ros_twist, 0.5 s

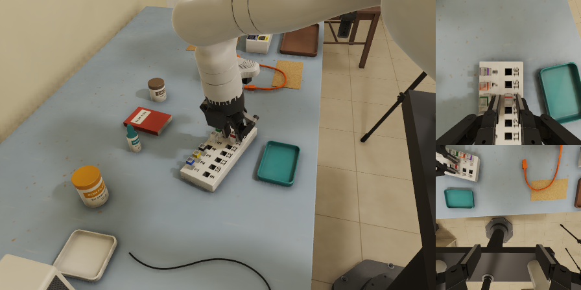R 435 -151 251, 0 0 -100, 0 -100 0, 85. L 627 45 62, -6 -25 -97, -97 24 0, 26. Camera 482 566 547, 24 -67 -70, -95 -30 -3

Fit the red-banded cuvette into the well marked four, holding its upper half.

right_twist: {linear: {x: 0.000, y: 0.000, z: 0.000}, angular: {x: 0.00, y: 0.00, z: 0.00}}
right_gripper: {position: 0.085}
left_twist: {linear: {x: 0.000, y: 0.000, z: -0.001}, angular: {x: 0.00, y: 0.00, z: 0.00}}
left_gripper: {position: 0.007}
